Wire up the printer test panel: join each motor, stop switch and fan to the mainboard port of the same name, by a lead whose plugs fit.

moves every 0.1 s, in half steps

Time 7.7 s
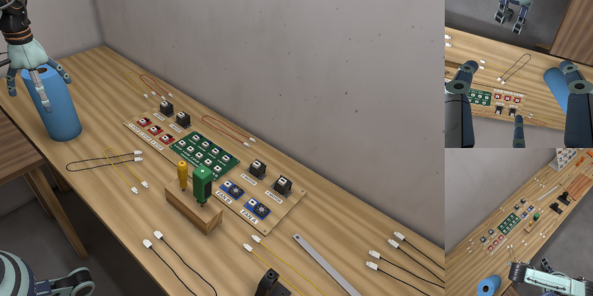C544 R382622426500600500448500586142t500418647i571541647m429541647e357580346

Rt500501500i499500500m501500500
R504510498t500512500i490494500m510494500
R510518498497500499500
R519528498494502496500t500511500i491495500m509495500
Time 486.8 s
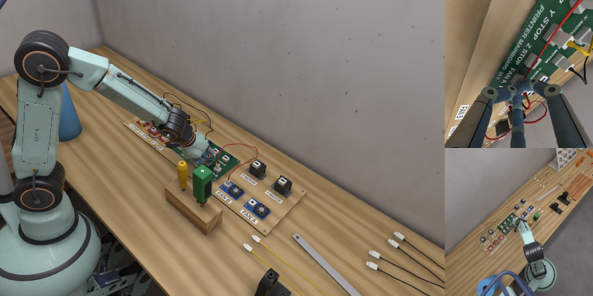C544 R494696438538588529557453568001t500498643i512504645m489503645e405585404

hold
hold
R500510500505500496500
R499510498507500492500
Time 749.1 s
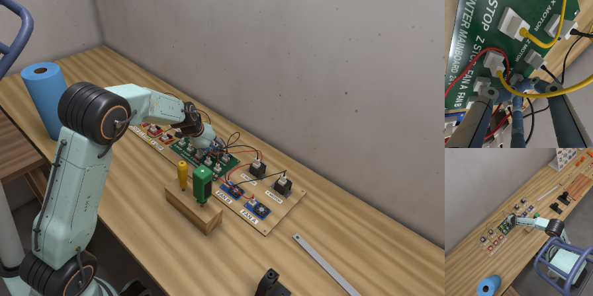C544 R500695452539585534557448564004t500499643i514505645m485505644e442593367

hold
hold
hold
R499504498506500493500
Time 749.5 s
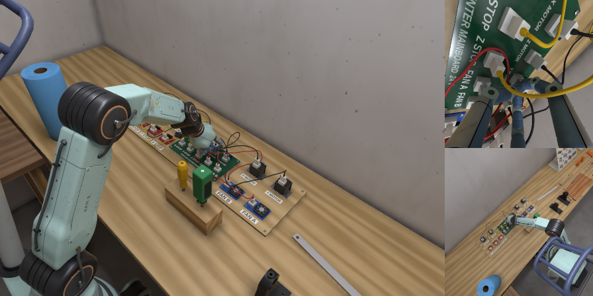C544 R501696452539585535556448564004t500499643i514505645m486505644e442593367

R499506498508500490500
R503504501498500501500
R506502504488500512500
R503506501497500503500
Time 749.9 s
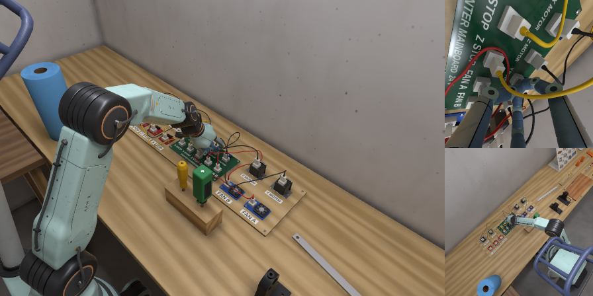C544 R501696452538586534557449565004t500500642i514505645m486505644e442593367

R498508496510500489500
R497508497506500493500
R501504502495500504500
hold
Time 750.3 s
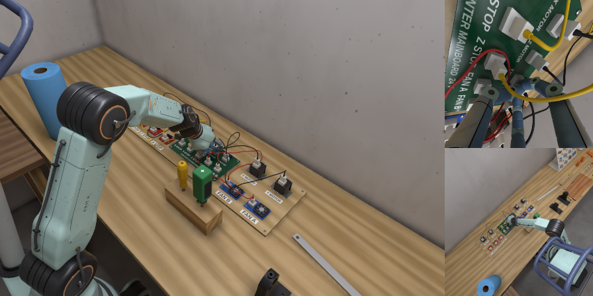C544 R500696452541584536556446563004t500500642i514505645m486505644e442593366

R501504502
hold
hold
R502502499t500508495m519492490
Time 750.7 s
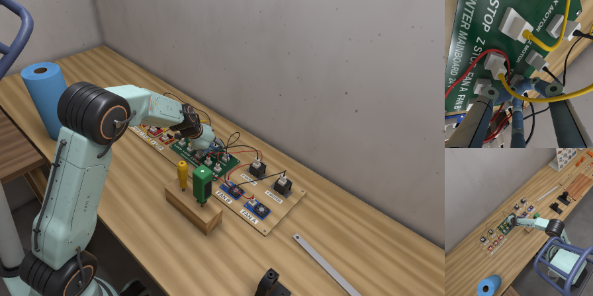C544 R500696452541584535556446564004t500500642i514505645m486505644e442593367

R502500499t500501498i485495492m514495493
R500498500t500489502i496501498m504501499
Rt500480504i503505501m497505502
Rt500480504i504506501m496506502
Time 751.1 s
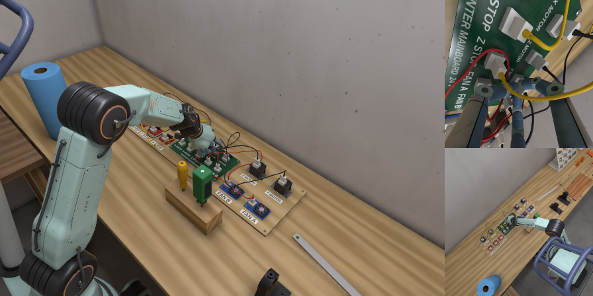C544 R500696452540584535556447564017t500486645i516507646m484507646e442593366

R502498499499500503500t500488503i504506502m496506502
R505494502492500510500m497505501
R507488506484500518500i501501500m499502500
R506488508481500522500m501500500
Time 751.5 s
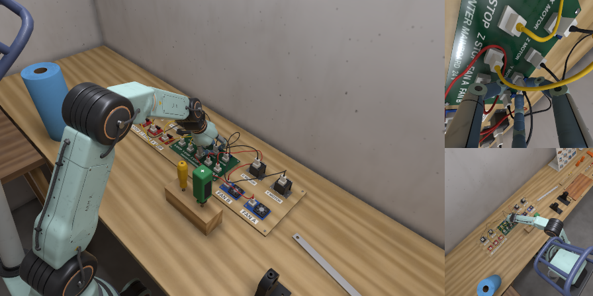C544 R501694452533590528560457567028t500479647i519511647m481512647e443594368

R506488508480500523500m501499500
R508488507480500523500
R508488507482500524500t500506500i496497500m504497500
R508488507482500524500m505497500
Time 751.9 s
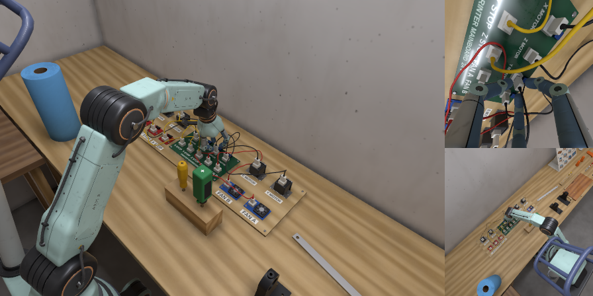C544 R502692453516598515566478572023t500481647i517510646m483510647e448599374

R506490508481500522500t500506500m505497500
R504494505488498512500t500506500i496498500m505497500
R503498501495500504500t500506499i496498500m505497499
R499500498t500506499i496498500m505497499
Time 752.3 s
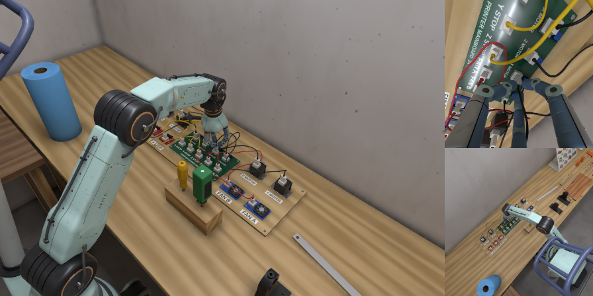C544 R503691454508599507567489573010t500489647i513507647m489507647e452605379

R500502500500500500500t500506500i496497500m505497500
R500500500i496497500
Rt500499500i496497500m504498500
R500502500i495498500m500499499
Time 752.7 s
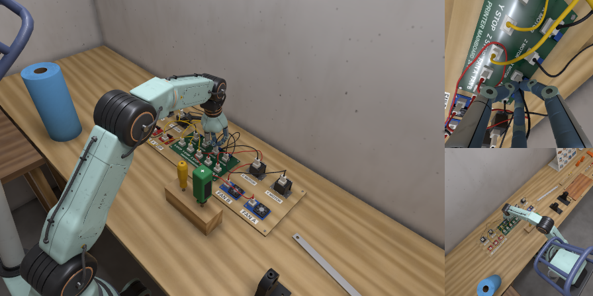C544 R502691454508599508567489573003t500491647i509504647m492506647e452605378

R500504500i495498500
R497506499t500504498i496498497m505496497
R497508497t500511495i489494492m515492492
R498510496t500517491i482490486m522488485
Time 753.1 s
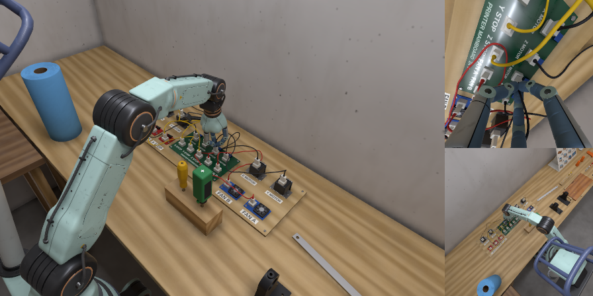C544 R502691454508599508567489573000t500492646i506503645m492505646e452605378

R499512498t500518490i480489485m524487484
R498516501t500516491i482490487m522487485
R498520501t500512494i487493492m517490490
R500524500t500507497i493496496m512493494
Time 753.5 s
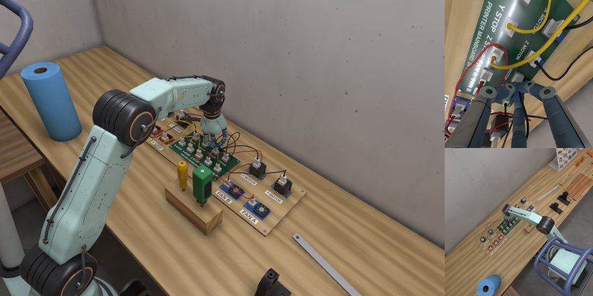C544 R502692454509599508567488573000t500493646i505503645m492505646e452605378

R499524498t500504498i496498498m508495496
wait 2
R502524499t500505498m509494496
Ri493496496m510493495
Rt500506497
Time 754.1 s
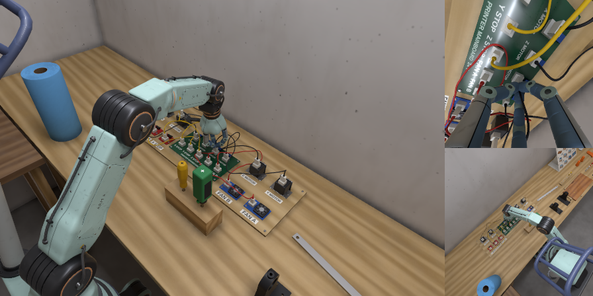C544 R502692454509599508567488573000t500493646i506503645m492506646e452604378

R502518499t500501499i498499498m505496497
R502512499t500491500i507504500m496501499
R500506500t500485501i513508502m490505501
R499496498t500485501i513508502m488506501
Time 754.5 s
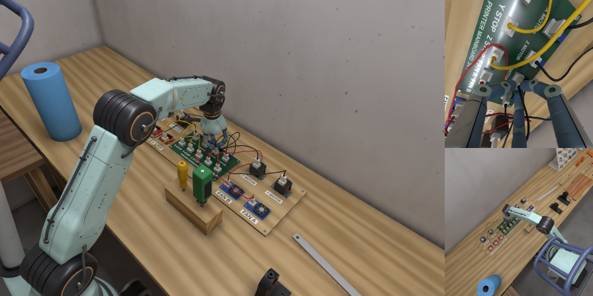C544 R502693454508599508567489573014t500483646i513507645m488507645e452605378

R489478490i513508502m487507502
R478458481t500495500i506504501m492504501
R462436476t500486500i512507500m487507500
R451424474
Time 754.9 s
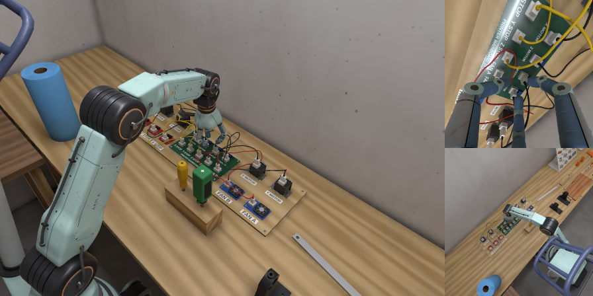C544 R496682449508599508567488573042t500471646i525514647m475514647e448599373

R437424478500500500500t500490500m492505500
R428432483
R416446481
R410460478500500500500
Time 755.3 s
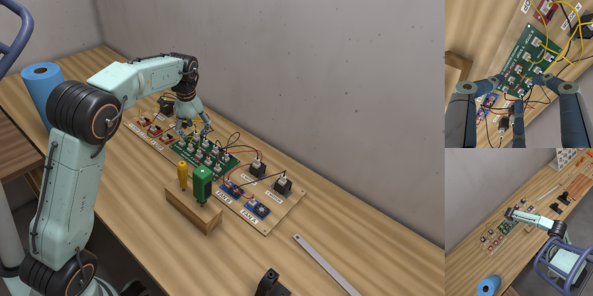C544 R480669445509599508567488573054t500464646i530518646m470518647e439590364

R405476471
R402488468
R401496467501500502500
R406500469
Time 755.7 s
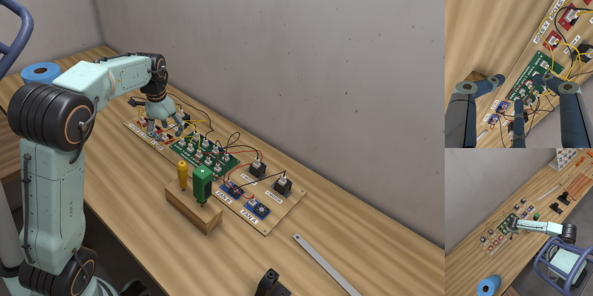C544 R459666438510599509567487573055t500464646i531518646m469518647e431584352

R426500473
R450500482
R474502492
hold
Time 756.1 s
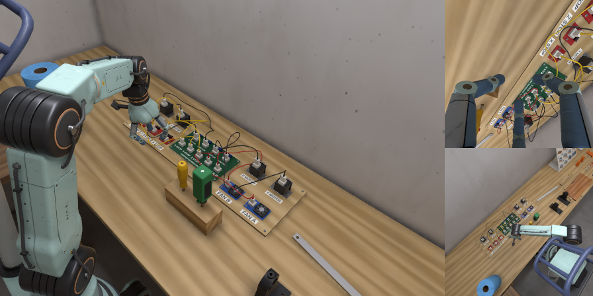C544 R449666435509599509567487573055t500464646i531518646m469518647e428582346

hold
hold
hold
hold
